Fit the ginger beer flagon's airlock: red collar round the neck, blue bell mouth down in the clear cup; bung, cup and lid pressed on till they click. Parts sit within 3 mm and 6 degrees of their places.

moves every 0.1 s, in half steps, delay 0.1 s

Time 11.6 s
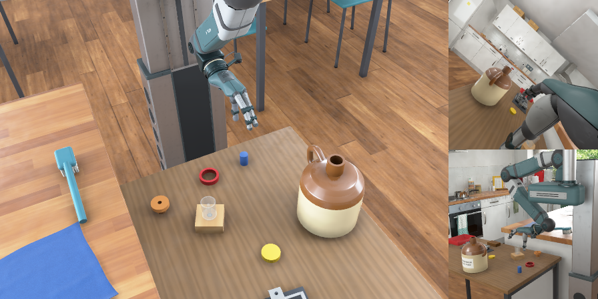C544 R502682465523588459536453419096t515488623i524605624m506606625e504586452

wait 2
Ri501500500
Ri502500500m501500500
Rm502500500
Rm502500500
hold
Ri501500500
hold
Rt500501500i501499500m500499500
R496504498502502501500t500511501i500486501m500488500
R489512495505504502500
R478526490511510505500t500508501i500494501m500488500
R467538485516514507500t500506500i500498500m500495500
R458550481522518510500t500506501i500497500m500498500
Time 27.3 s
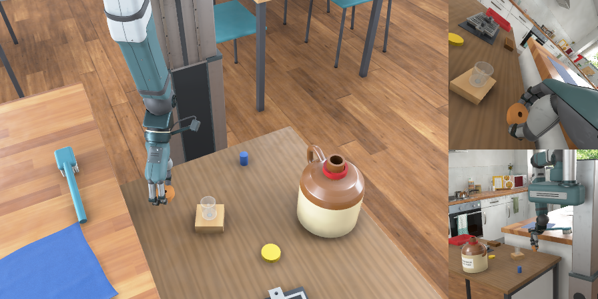C544 R454704427500600500484500401039t515517624i524572625m506572625e453564442

R593434494500474500500
R599440495501474498500
R602444494501474498500
R604446495500472500500
R604450493500472500500
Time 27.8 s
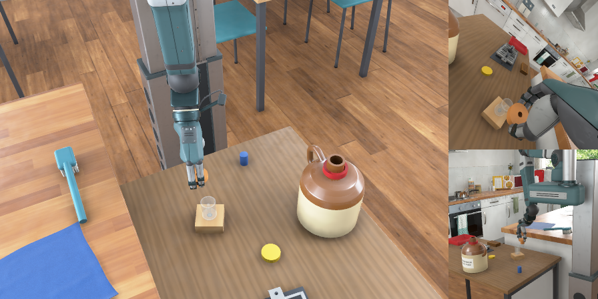C544 R479688425500600500508500400039t515517624i524571625m506572625e473548444

R605452495500472500500
R608454495501474498500
R607456496501474498500
R608458495500474500500
R608458495500474500500
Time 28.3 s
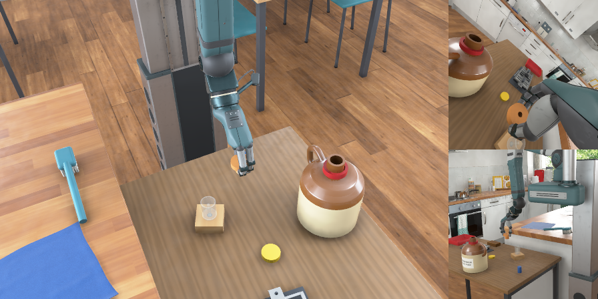C544 R505677423500600500532500405039t515517624i524571625m506572625e492536451

R610458495500476500500
R610460495501478498500
R610462495501478498500
R610466495500478500500
R610468495500480500500
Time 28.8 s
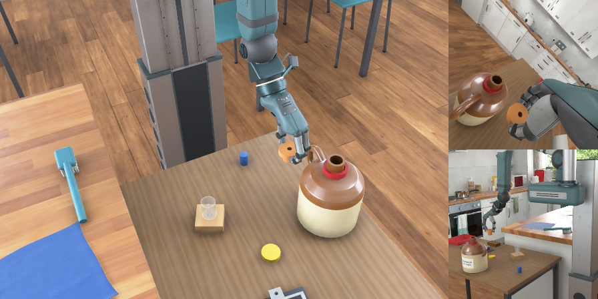C544 R533667421499600500551501414039t515517624i524571625m506572625e505528461

R600472497499484497500
R587476498499486497500
R564484499500490500500
R545492498500492500500
R524498500
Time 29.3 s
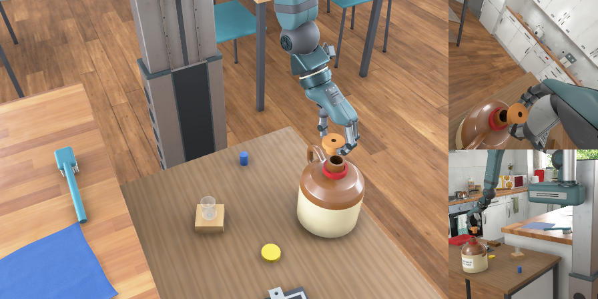C544 R552662420500600500561500420039t515517624i524571625m506572625e512527467

R511500501
hold
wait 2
R500502500
hold
R500500500
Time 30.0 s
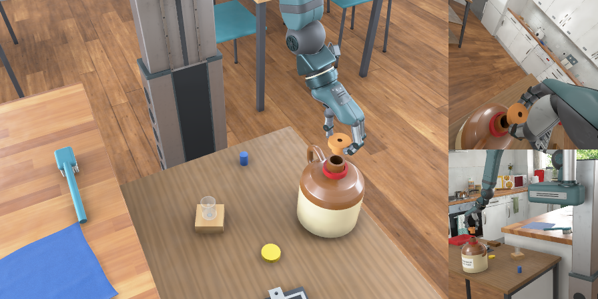C544 R554662420500600500561500421039t515517624i524571625m506572625e513528467

hold
hold
R500516500
R500532500
R500534500
R501528498
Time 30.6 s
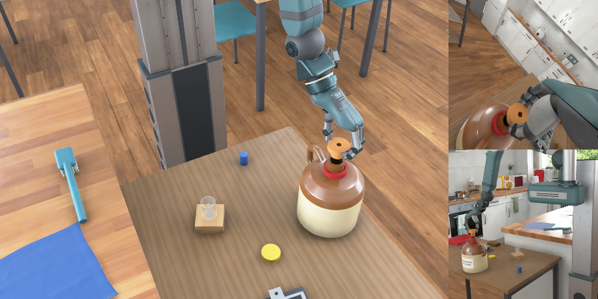C544 R554667420500600500561500421039t515517624i524571625m506572625e514531465

R500526500
R500524500
R500524500
R500522500
R497514501
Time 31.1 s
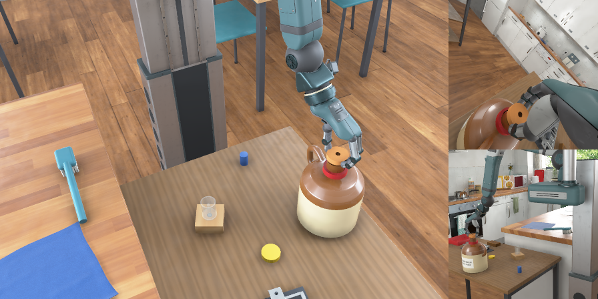C544 R554673420500600500561500421039t515517624i524571625m506572625e516537463

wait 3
R500502500t500507499i500497499m500497499
Rt499500500i500499500m500499500
R500500500t500498500i500502500m500502500
R500496500t500496500i500504500m500504500
R500486500t500493500i500510500m500510500
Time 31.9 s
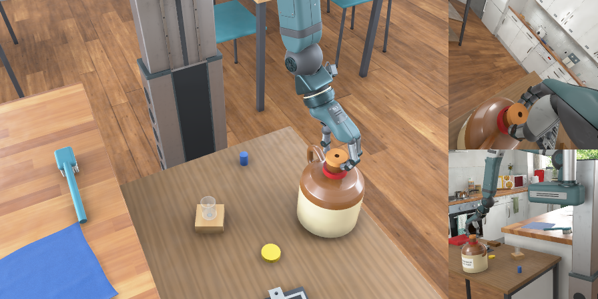C544 R554673420500600500561500421043t515515624i524573625m506573625e516537463

R499478502i500509500m500510500
R493476510t500498500m500506500
R485480519
R478486529
R473498534
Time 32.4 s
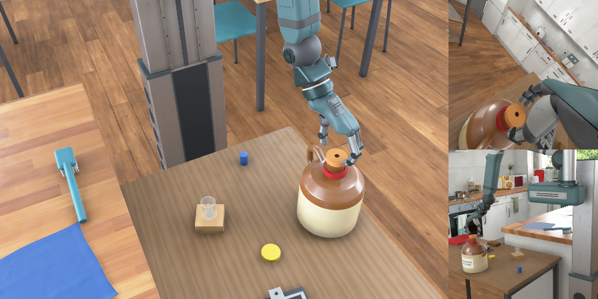C544 R552669423500600500561500421057t515510624i524582625m506582625e514532465

R479506526
R490514513
R496524505
R500530500
R497536501
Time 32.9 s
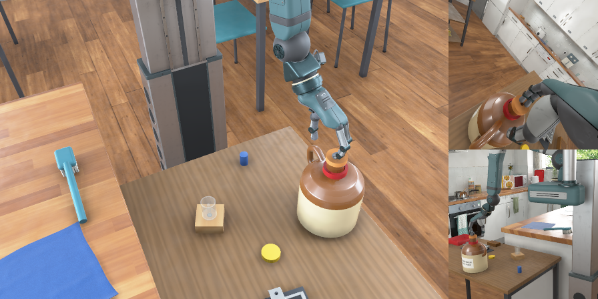C544 R549670427501600499561498421055t515511624i524581625m506581624e515533465

R497542503i500501501
R497542503m501503502
Ri500503502
Rm501505503
Ri500504502
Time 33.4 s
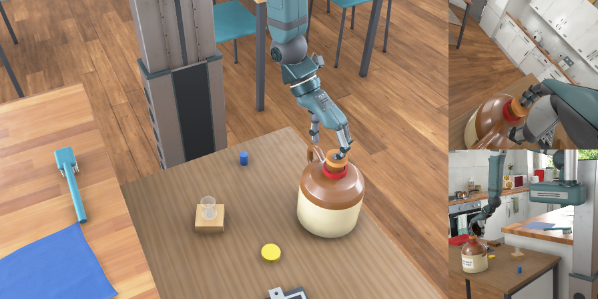C544 R549671427504600495561494421054t515511624i524580624m506579624e515535464

R495538502t500499500i500506502m501507503
R497524503i500507502m502508503
R497508501m502508503
R498492499i501506500m502507502
R499476497m501506502
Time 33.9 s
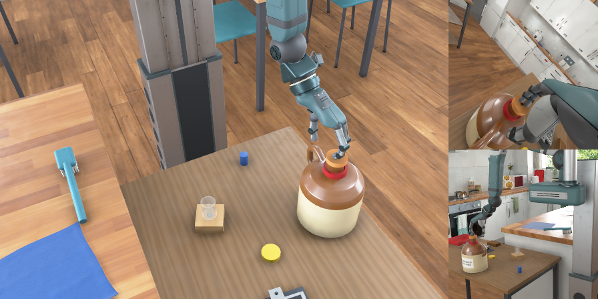C544 R548670428502600497561497421058t515510624i524584627m507583626e514533465

R495466498i500500499m500504500
R481470498503502503500i500497500m499497499
R457486493502508501500m499495498
R435502488500514500500i500497500
R414520485500518500500
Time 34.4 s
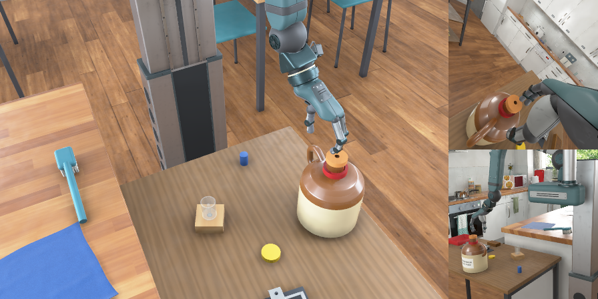C544 R542665427500600500558500418060t515510624i524584626m507585626e509527465

R406532485502520501500
R402540484500522500500
R403546482500522500500
R405548483500522500500
R405550483500522500500
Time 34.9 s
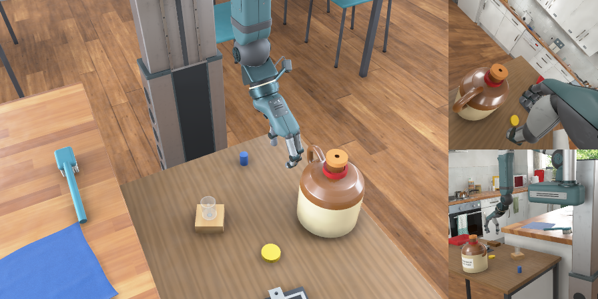C544 R519674423500600500542500409058t515510624i524583626m506583625e498535454

R405552483499522502500
R406554484499522502500
R408556484500522500500
R410556485500522500500
R412554486500522500500
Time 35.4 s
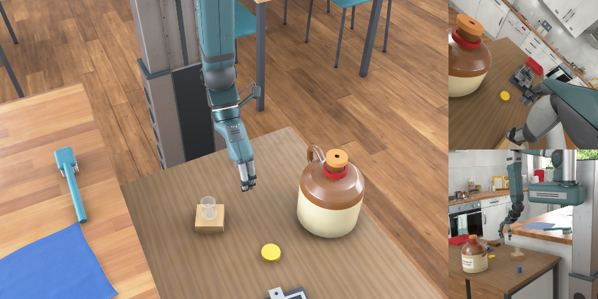C544 R496688419500600500522500403058t515510624i524583626m506583625e484549445

R420550488500520500500
R439542490499514502500
R456532491499510502500
R474522495
R486514498500504500500
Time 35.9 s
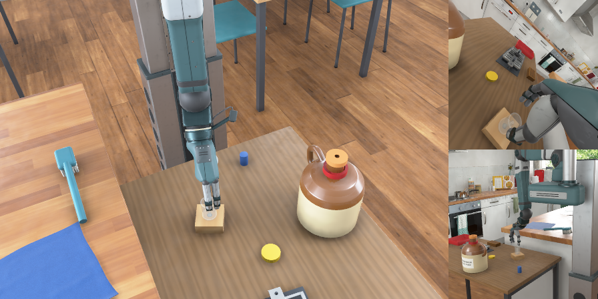C544 R480699416500600500509500400058t515510624i524583626m506583625e474559442

R494506499
hold
hold
hold
R500518500t500512500i500489499m500488500
R497536501
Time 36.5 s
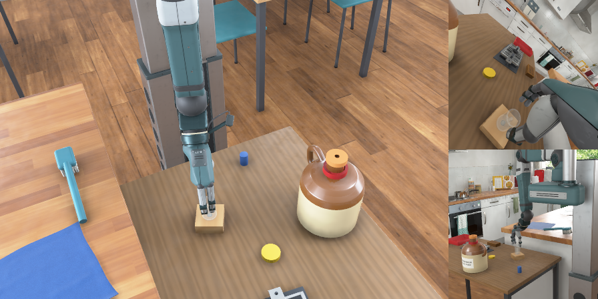C544 R479700416500600500508500400058t515510624i524583626m506583625e473561442

R497548501t500512500i500488500m500488500
R500548500t500510500i500489500m500489500
R500538500t500509500i500496500m500495500
R500524500t500498500i500499500m500499500
R499514502t501504499i499498499m500499499
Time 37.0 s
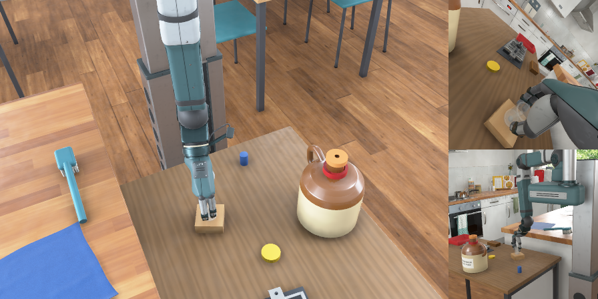C544 R479711416500600500508500400032t514522625i524569625m506569626e473570441

Rt502510498i499495499m500495498
Rt502516496i499493498m500493497
hold
Rt501516496i499491498m500492498
Rt501515497
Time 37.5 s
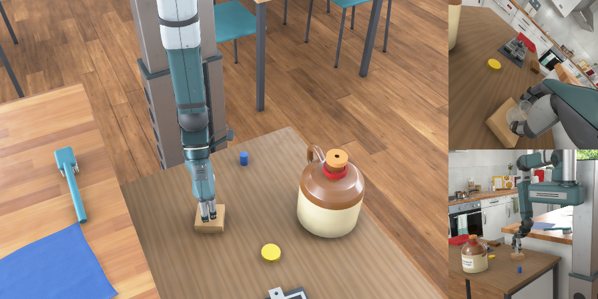C544 R479712416500600500508500400031t515523624i524569625m507568625e473571442

hold
R500494500
R500484500
R501462498
R507442499
